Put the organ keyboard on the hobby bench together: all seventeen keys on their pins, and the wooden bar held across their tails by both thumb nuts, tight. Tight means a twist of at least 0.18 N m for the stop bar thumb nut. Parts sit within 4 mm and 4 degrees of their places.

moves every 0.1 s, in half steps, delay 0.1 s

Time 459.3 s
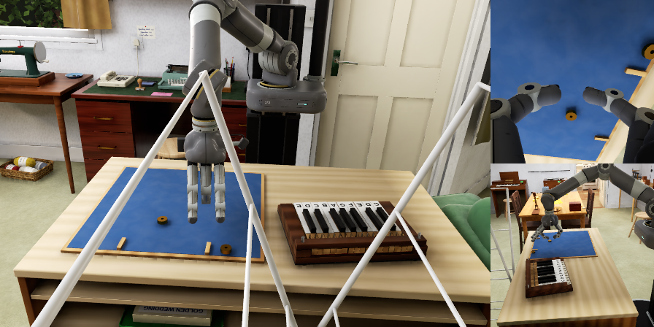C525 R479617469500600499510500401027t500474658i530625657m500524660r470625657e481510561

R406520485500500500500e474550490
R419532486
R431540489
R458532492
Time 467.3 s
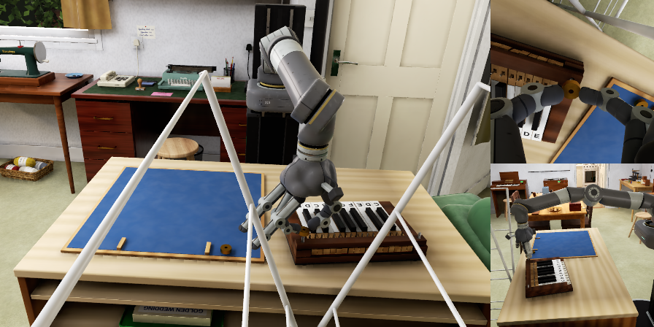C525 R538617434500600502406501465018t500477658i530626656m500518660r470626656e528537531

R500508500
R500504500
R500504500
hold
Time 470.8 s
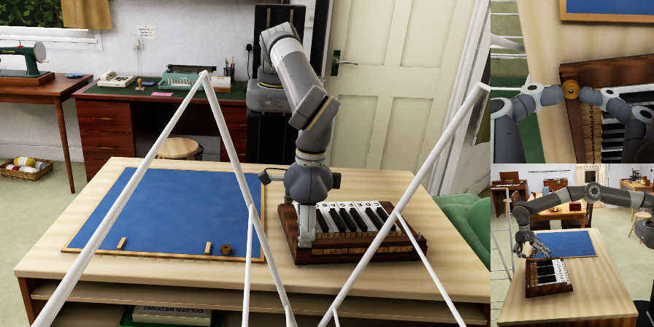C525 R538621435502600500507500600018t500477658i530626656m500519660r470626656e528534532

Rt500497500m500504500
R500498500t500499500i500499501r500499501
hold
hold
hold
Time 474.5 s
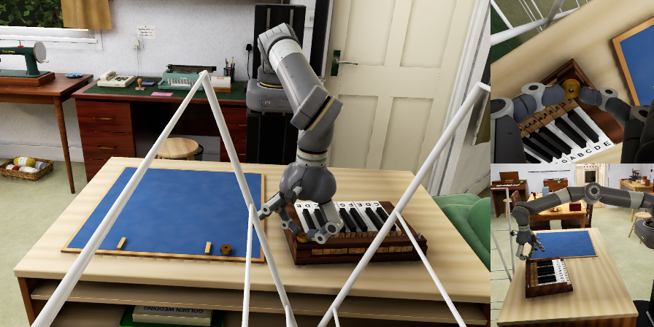C525 R538621435500600500423500563016t500478659i530611668m500518660r470611668e527535532

R499500502500586500500i500495503r500492505
R499500502500564500500i500494503r500492505
R499502502500538500500
R499500502502516501500
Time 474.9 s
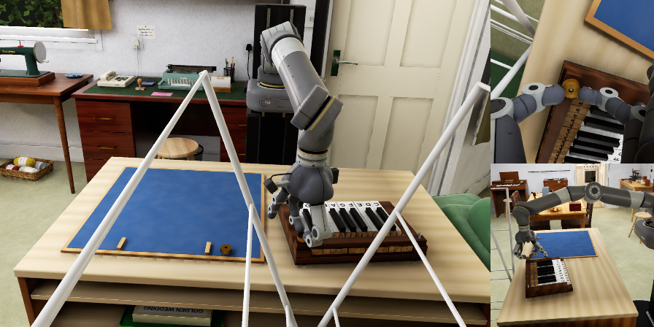C525 R538621435500600499469501595016t500478659i530603673m500517660r470601674e528534532

R499500502502504501500i500495502
hold
Ri500495502
Rt500508496i500498501m500489494
Rt500503499i500501500m500496498
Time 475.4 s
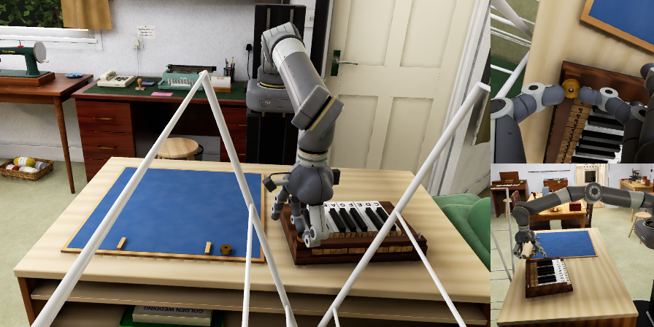C525 R538621435500600500473500596016t500478659i530596676m500517661r470599675e529534532

Rt500499500i500503499m500501500
Rt500498500i500502499m500502500
Rt500496500m500504500
Rt500495500m500505500
Rt500497500i500505497m500504500r500505497
Rt500499500i500515491r500514491
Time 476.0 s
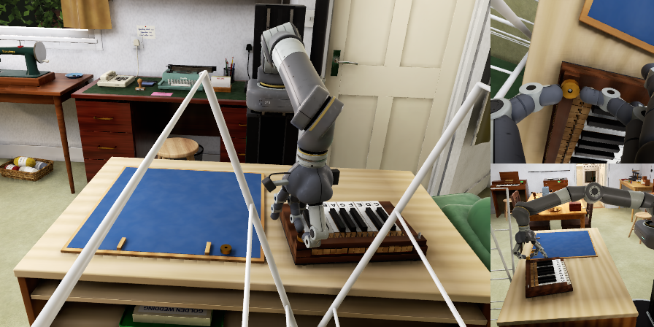C525 R538621435500600500473500596023t500475659i530598675m500521661r470599675e529534532

Rt500501499i500519488r500515490
Ri500518488r500515489
R500500500500498500500i500511492r500513490
R500500500500488500500i500507494r500510492
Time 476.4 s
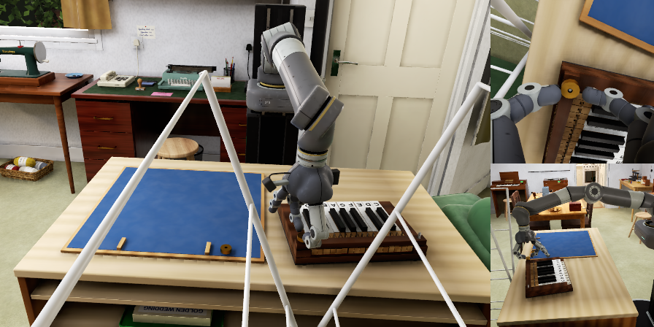C525 R538621435500600500473500596026t500474658i530617664m500523661r470614665e529534532

R500498500500474500500i500504496
R498498499500446500500i500503497r500503497
R498500499500420500500e489506500
R500502500500410500500r500501499
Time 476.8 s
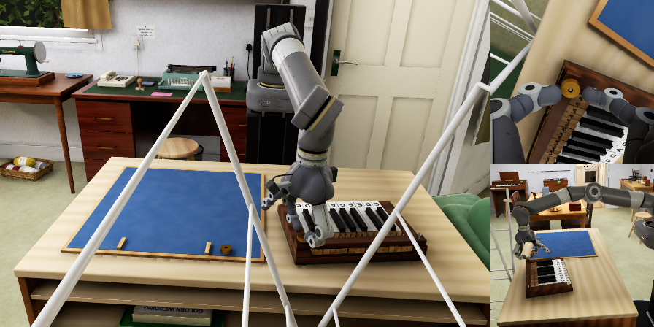C525 R538620435500600500451500587025t500474658i530623658m500523661r470623658e529534532

R500500500500408500500
R500498500501406498500
R498498499501406498500
R499500497500406500500
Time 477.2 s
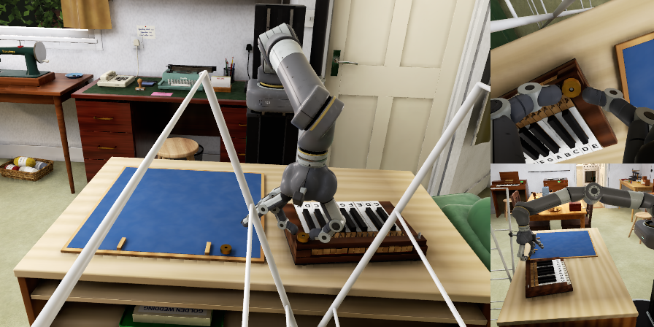C525 R538620435500600500406500534025t500474658i530624657m500523661r470624657e527536532

R501500498500412500500
R502500501500438500500
R500500500500464500500
R500500500500484500500
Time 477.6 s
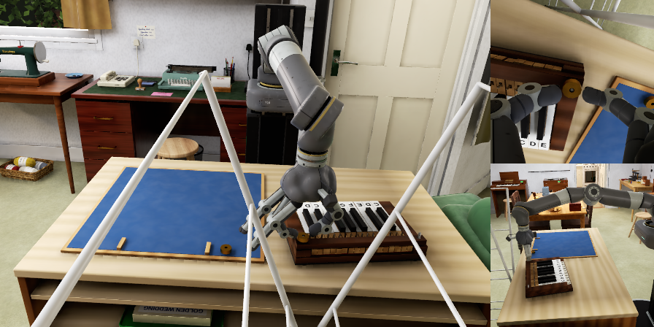C525 R538621435500600500404500472025t500474658i530624657m500523661r470624657e527536531

R500500500500496500500
hold
hold
Rt500505500m500494499
hold
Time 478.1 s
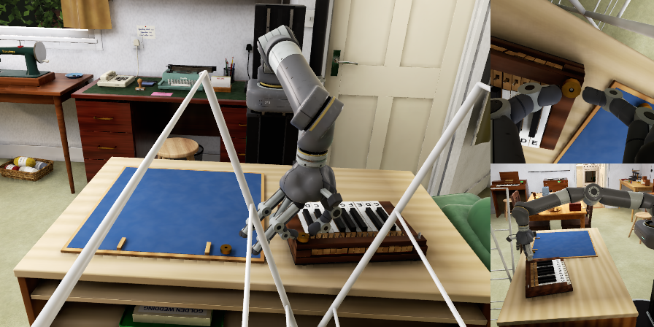C525 R538621435500600500406500465025t500474658i530624657m500523661r470624657e527536531

hold
R500500500500502500500t500500501m500495500
R500502500500512500500t500500499m500497499r500499501
R500502500500526500500t500504497i500497503m500492496r500497503e493500501
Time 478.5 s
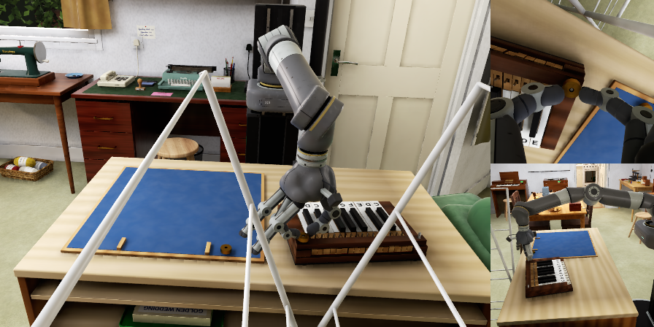C525 R538620434500600500406500466017t500478658i530624657m500518660r470624657e527537531

R501502503500554500500t500508495i500494505m500488493r500494505
R501500503500580500500i500492506m500487492r500492506
R501500503500590500500t500510495i500492506m500485492r500492506
R501500503500594500500i500492506r500492506
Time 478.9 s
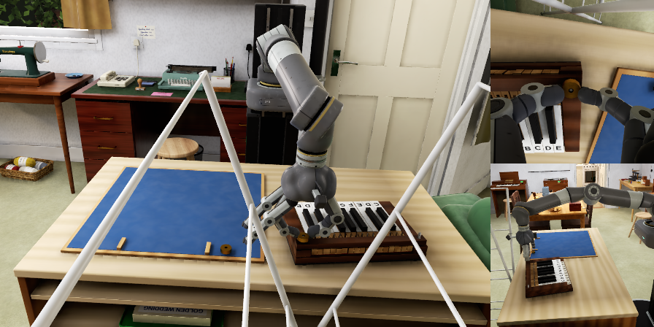C525 R538621435500600500400500505016t500478658i530619661m500517660r470619661e526536531

R501500503500594500500i500492505r500492505
R502500501500594500500i500492505r500492505
R500500500500592500500i500492505r500492505e503500503
R499500502500586500500i500493504r500493504
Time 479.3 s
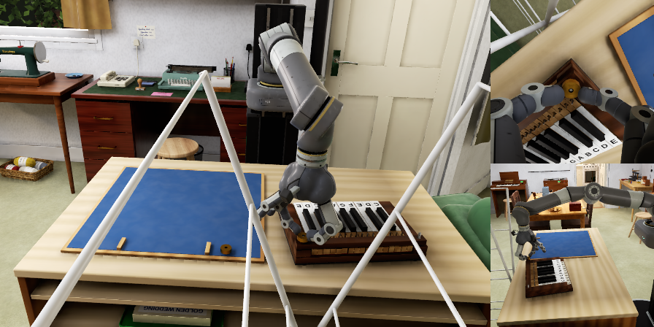C525 R538621435500600500429500570016t500478658i530609668m500517660r470609668e528535532

R499500502500564500500i500493504r500493504
R500500500500538500500i500493504r500493504
R500500500500516500500
Ri500494503r500494503
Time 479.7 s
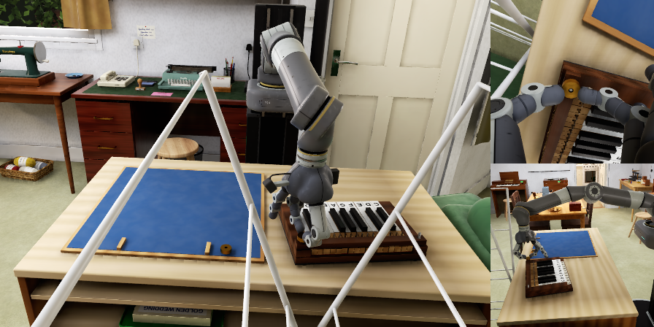C525 R538621435500600500471500596016t500478658i530601673m500517660r470601673e528534532

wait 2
Rt500505498i500500501m500492497r500500501
Rt500500499i500502499m500499500r500502499
Rt500498500m500502500
Rt500497500m500503500
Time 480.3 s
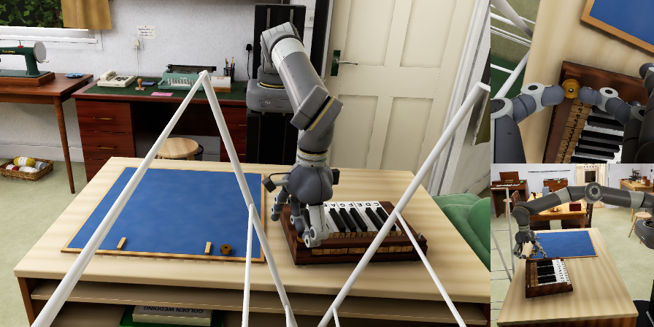C525 R538621435500600500472500596016t500478658i530596676m500517660r470596675e528534532

Rt500496500i500503499m500506500r500503499
Rt500498500i500514493r500514493
Ri500520488r500520488
hold
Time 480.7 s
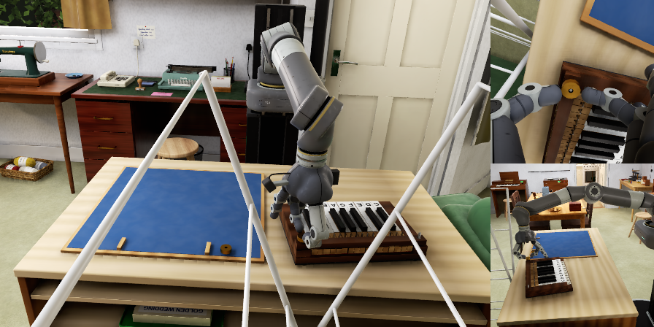C525 R538621435500600500472500596025t500475658i530606671m500522660r470606671e528534532

Ri500513490r500513490
Ri500509493r500509493
R499498502500494500500i500507494r500507495
R499498502500484500500
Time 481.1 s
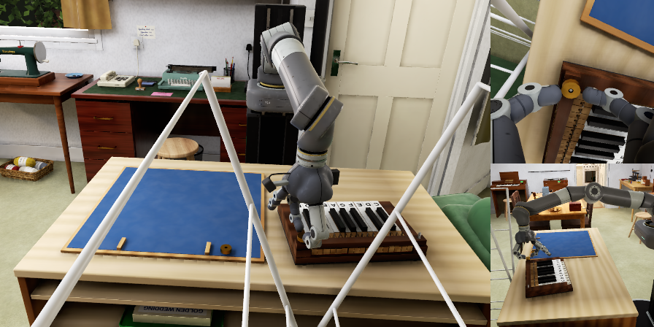C525 R538621435500600500472500596026t500474658i530623659m500523660r470623659e528534532

R500500500500462500500r500501499
R498500499500432500500i500504497
R498500499500414500500
R498500499500408500500i500503497r500502498e492508499
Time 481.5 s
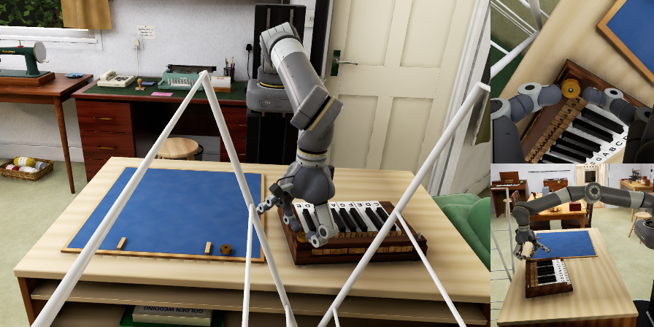C525 R538620435500600500437500578026t500474658i530623659m500523660r470623659e528534532

R500500500500406500500
R500500500500406500500
R500500500500406500500
R501500498500408500500
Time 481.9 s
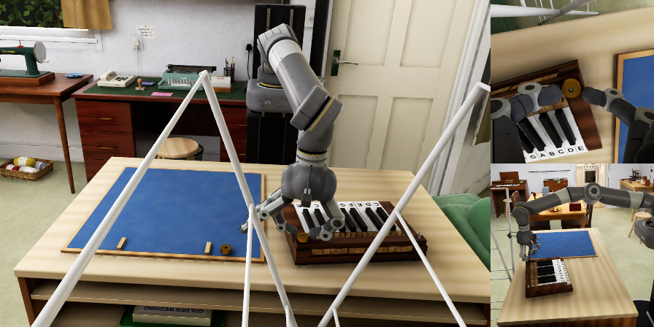C525 R538621435500600500401500516026t500474658i530625657m500523660r470623659e527535532

R501500498500424500500r500503497
R500500500500450500500
R499498502500474500500
hold
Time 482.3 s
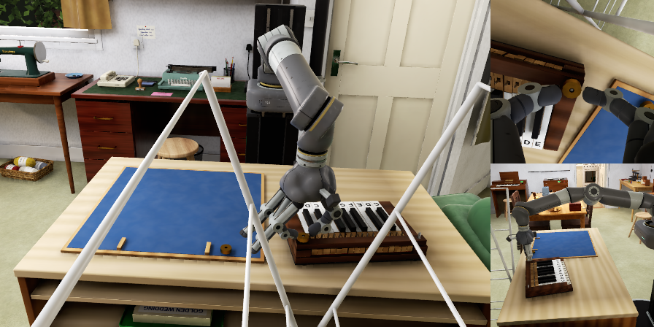C525 R538621435500600500406500467026t500474658i530625657m500523660r470623659e527536531

R500500500
hold
R500500500500500500500
R500500500t500505500m500495500r500502498
hold
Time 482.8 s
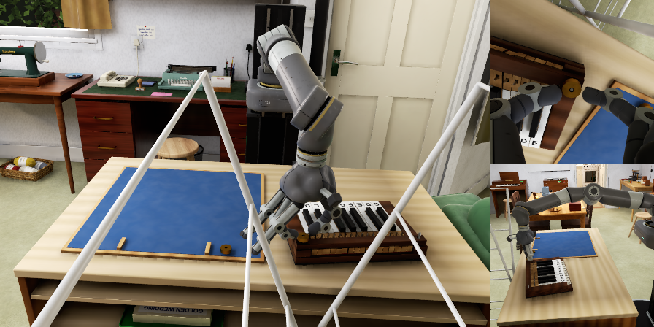C525 R538621435500600500406500465025t500475658i530625657m500523660r470622659e526536531

Rm500495500
Rt500504500m500494500
Rt500498500m500499500
Rt500502498i500497502m500494496r500502498
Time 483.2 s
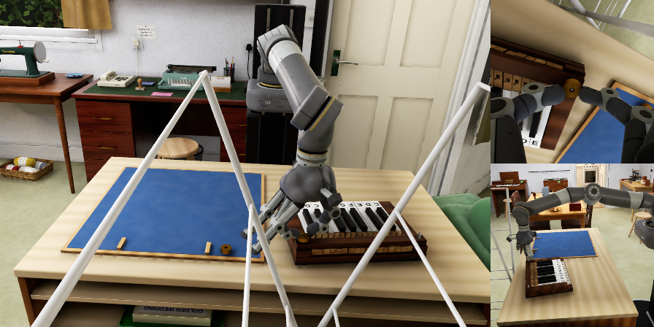C525 R538620435500600500406500465017t500478659i530625657m500518661r470621660e526536531

Rt500505496i500493506m500489493r500498501
Rt500508496i500493506m500486492r500494505
Rt500508496i500492506r500493505
Rt500509496i500492506m500484492r500494504
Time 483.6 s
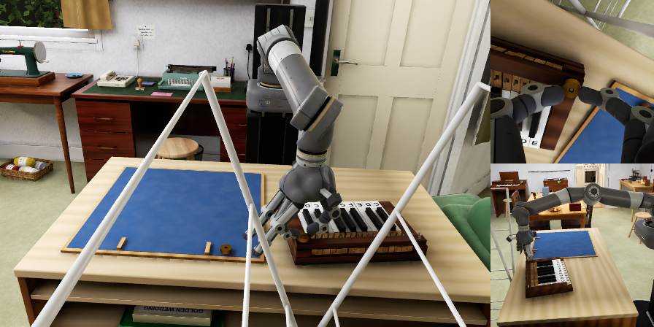C525 R538621435500600500406500465017t500478658i530618662m500518660r470615665e526536531

R500500500500506500500i500492506r500496503
R500500500500518500500i500492505r500499500e495502502
R502502501500540500500i500492505r500501499
R502502501500568500500t500509495i500492505
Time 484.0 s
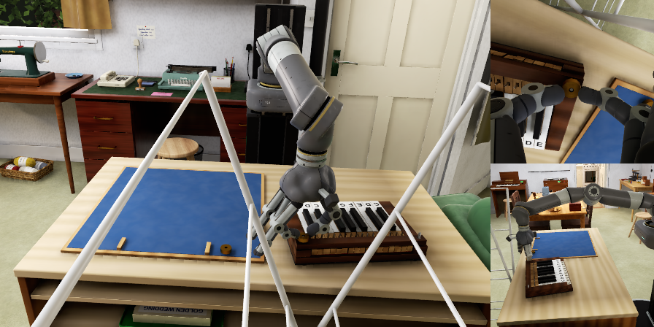C525 R538621435500600500403500475017t500478658i530608669m500518661r470607671e526536531

R500502500500586500500i500492505r500495503
R500502500500592500500i500492504
R500502500500594500500
R500502500500596500500e500498500
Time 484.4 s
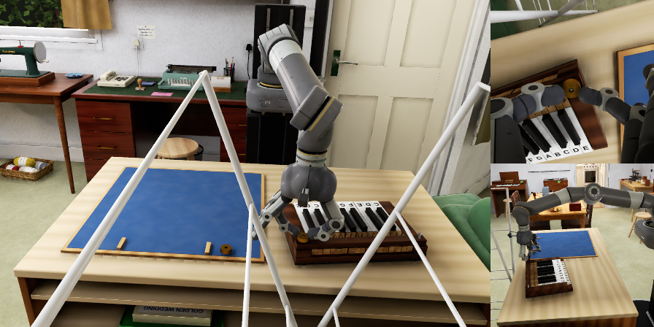C525 R538621435500600500408500540016t500478658i530599675m500518661r470604673e527536532

R500502500500594500500i500497501r500498501
R500502500500592500500
R500502500500576500500
R499502502500550500500r500498501
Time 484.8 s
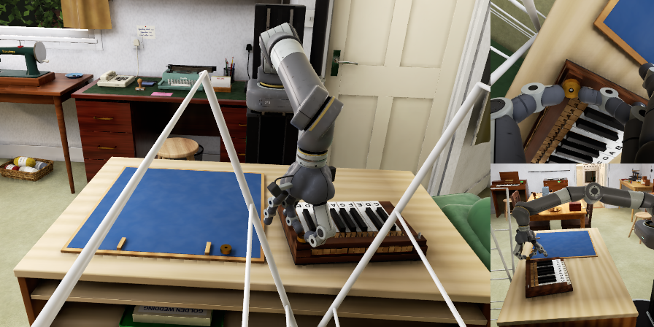C525 R538621435500600500456500590016t500478658i530595676m500518661r470602674e528535532

R499502502500526500500
hold
hold
R500502500502500501500t500507496m500489494r500499500
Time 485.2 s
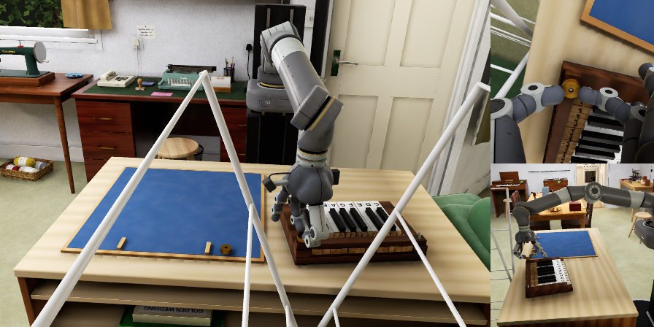C525 R538621435500600499473501596016t500478658i530595676m500517661r470600674e528534532

Rt500502499m500496498
R500500500t500499500m500501500r500501500
Rt500497500m500502500
Rt500496500m500504500
